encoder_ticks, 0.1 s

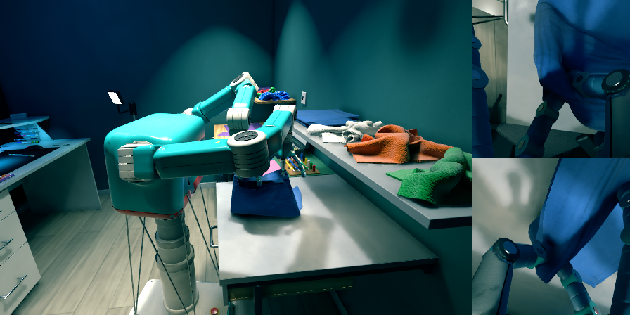R joints 97 32 -66 86 97 -98 -13, 469 -45 941, -1 0 -100, 3 100 0, 2, tips 0 -6 119, 75 0 122, 0 9 120, -75 0 122. L joints 127 18 -90 95 -58 70 161, 320 -84 937, -1 -1 -100, 40 92 -1, 2, tips 0 25 122, 83 0 119, 0 10 118, -75 0 122. Torso joints 334. Base. Camera 409 -877 1298, -12 94 -33, 99 11 -3
3153,2410,1297,3026,3147,928,1898,2,0,-6,119,75,0,122,0,9,120,-75,0,122,3493,2257,1019,3131,1387,2845,3881,2,0,25,122,83,0,119,0,10,118,-75,0,122,334,0,0,2048

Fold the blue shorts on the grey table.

3153,2408,1296,3020,3147,928,1894,0,0,12,104,75,0,122,0,-21,94,-75,0,122,3491,2257,1019,3127,1387,2846,3878,0,0,-2,106,85,0,117,0,37,88,-75,0,121,334,-1,-3,2090
